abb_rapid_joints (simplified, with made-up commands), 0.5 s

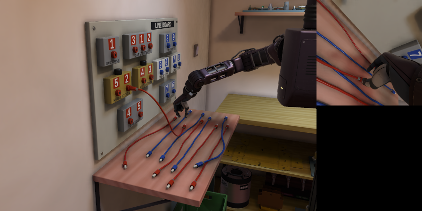R joints 49 67 -69 100 41 -65 58, 479 -362 79, -17 -11 -98, 94 -31 -13, 12, tips 12 22 104, 13 56 106, 5 37 62, -8 34 56, -17 33 50. Torso joints 820. Base. Camera 298 962 547, 21 -93 -30, -98 -22 0
MoveAbsJ [48.6,66.5,-68.7,99.9,40.5,-65.2,57.6], v10, fine, tool0;
g_MoveTo 11.5;
Set_thumb [12.3,22.2,104.2];
Set_index [12.8,56.1,105.6];
Set_middle [5.4,36.5,62.4];
Set_ring [-8.0,34.1,55.8];
Set_little [-17.5,32.7,49.8];
Set_torso [819.9];
Set_base [0.0,0.0,0.0];

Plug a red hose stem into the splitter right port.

MoveAbsJ [42.0,65.9,-75.3,99.8,12.6,-61.0,53.3], v150, fine, tool0;
g_MoveTo 11.3;
Set_thumb [12.4,22.3,104.6];
Set_index [12.7,56.2,105.6];
Set_middle [5.4,36.6,62.4];
Set_little [-17.3,32.7,50.0];
Set_base [-0.1,0.0,0.0];
